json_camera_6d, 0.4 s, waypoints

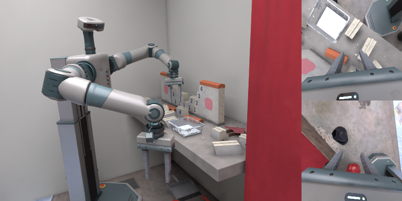R 26 284 867, 6 97 24, -93 -3 36, 67. L 179 3 1692, 6 100 3, -92 4 38, 57. Base. Camera 592, -6 -97 -25
{"right": {"position": [0.026, 0.284, 0.867], "rotation": [-0.358, 0.249, -0.900, -0.932, -0.033, 0.362], "gripper": 0.067}, "left": {"position": [0.179, 0.003, 1.692], "rotation": [-0.381, 0.056, -0.923, -0.923, 0.044, 0.383], "gripper": 0.057}, "base": [0.000, 0.000, 0.000]}

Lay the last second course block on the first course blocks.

{"right": {"position": [0.026, 0.285, 0.867], "rotation": [-0.358, 0.250, -0.900, -0.932, -0.032, 0.362], "gripper": 0.067}, "left": {"position": [0.134, 0.075, 1.615], "rotation": [-0.884, 0.159, -0.440, -0.464, -0.180, 0.867], "gripper": 0.057}, "base": [0.000, 0.000, 0.000]}
